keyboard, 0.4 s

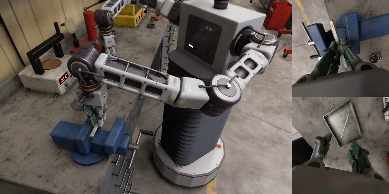R -206 544 961, 1 100 0, -55 1 84, 60. L -166 501 459, 1 100 1, -98 0 18, 12. Camera 685, 0 66 76, 100 -1 0

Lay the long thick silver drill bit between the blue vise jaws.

L> d2 f1 s12 e3 x12
